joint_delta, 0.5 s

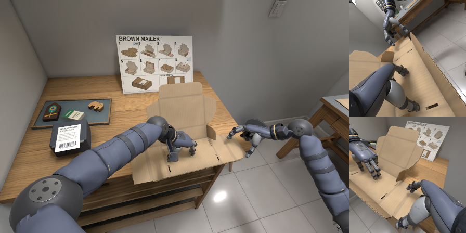R joints 22 33 -5 101 63 -79 9, 546 -229 879, -10 46 -88, 96 27 3, 88, tips 15 -5 125, 24 98 125, 6 99 125, -10 40 66, -22 39 60. L joints 83 25 -101 76 113 -45 -45, 573 19 846, 1 0 -100, -12 99 0, 86, tips 15 3 125, 24 -98 126, 6 -98 124, -9 -41 64, -22 -40 58. Torso joints 659. Base. Camera 236 213 1437, 66 -28 -70, -28 -95 11

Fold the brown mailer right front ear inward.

R365565598577637458413501t500500500m500500500r500500501l500500501 L497493492491496494502501t500501500i500501500m500500501r500500499l500500500 B500500500
